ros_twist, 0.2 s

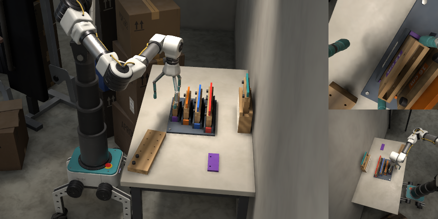R 450 -133 99, -6 0 -100, 100 0 -6, 130, tips 0 -68 200, 64 34 200, -65 34 200. Base. Camera 670 -2066 1381, -10 82 -57, 99 13 0

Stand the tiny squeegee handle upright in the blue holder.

twist: {linear: {x: 0.000, y: 0.000, z: 0.000}, angular: {x: 0.00, y: 0.00, z: 0.00}}
gripper: {position: 0.150}
thumb: {thumb_x: 0.000, thumb_y: -0.078, thumb_z: 0.000}
index: {index_x: 0.075, index_y: 0.045, index_z: -0.005}
middle: {middle_x: -0.075, middle_y: 0.045, middle_z: -0.005}
cmd_vel: {linear: {x: 0.000, y: 0.000}, angular: {z: 0.00}}
